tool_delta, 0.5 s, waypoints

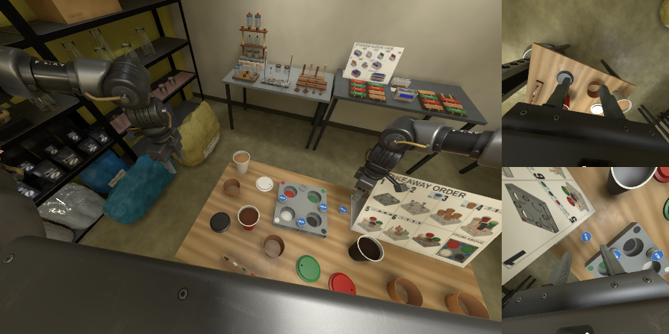R 432 591 320, 9 99 -10, -72 0 -69, 54. L -265 465 372, 0 100 0, 18 0 98, 55. Base. Camera 775, 0 80 61, 100 0 0

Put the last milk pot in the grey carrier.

R497499531500499501492 L500500500500500500500 B500500501
